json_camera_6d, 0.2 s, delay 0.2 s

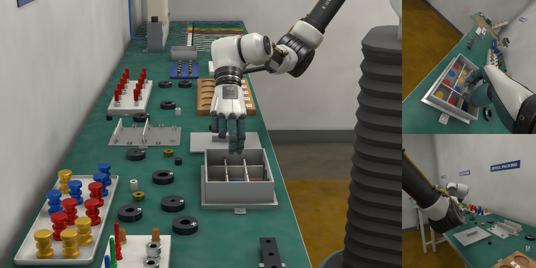R 76 28 1273, -1 96 27, 1 27 -96, 13, tips 15 33 124, 24 60 125, 7 61 125, -10 41 64, -22 40 58. Base. Camera 551, 0 -94 -35
{"arm": {"position": [0.076, 0.028, 1.273], "rotation": [1.000, 0.013, 0.009, 0.006, 0.272, -0.962], "gripper": 0.013, "thumb": [0.015, 0.033, 0.124], "index": [0.024, 0.060, 0.125], "middle": [0.007, 0.061, 0.125], "ring": [-0.010, 0.041, 0.064], "little": [-0.022, 0.040, 0.058]}, "base": [0.000, 0.000, 0.000]}

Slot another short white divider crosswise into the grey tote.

{"arm": {"position": [0.034, 0.000, 1.319], "rotation": [0.959, 0.104, -0.263, -0.281, 0.263, -0.923], "gripper": 0.013, "thumb": [0.015, 0.033, 0.124], "index": [0.024, 0.060, 0.125], "middle": [0.007, 0.062, 0.126], "ring": [-0.010, 0.041, 0.066], "little": [-0.022, 0.040, 0.059]}, "base": [0.000, 0.000, 0.000]}
